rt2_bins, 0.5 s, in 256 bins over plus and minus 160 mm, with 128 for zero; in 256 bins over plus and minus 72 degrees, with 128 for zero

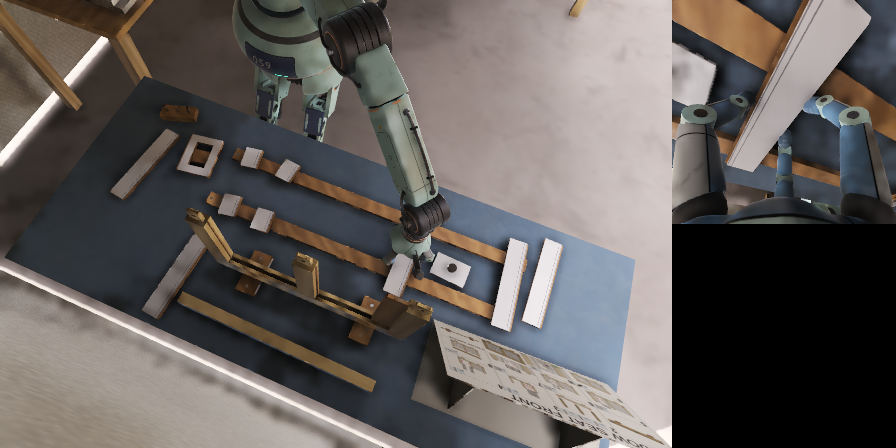R 404 513 22, 0 -1 -100, -3 -100 1, 55, tips 0 -44 147, 27 17 146, -26 17 148. Base. Camera 793 458 1026, -36 -12 -92, -38 92 3

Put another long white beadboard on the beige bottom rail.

0 131 125 158 138 132 129 184 128 128 128 128 128 128 128 128 128 128 128 128
